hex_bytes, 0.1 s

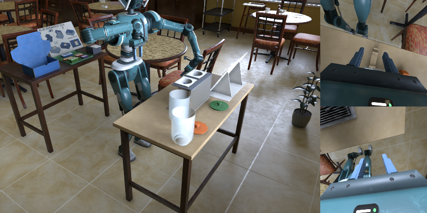R -143 618 1685, 0 100 1, -57 1 -82, 49. L 208 929 2112, -52 79 32, 51 -1 86, 55. Base. Camera 1009, 0 51 86, 100 -1 0

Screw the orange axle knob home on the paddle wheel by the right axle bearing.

8008008008008008008D57B48A87DA94880968080E800800800
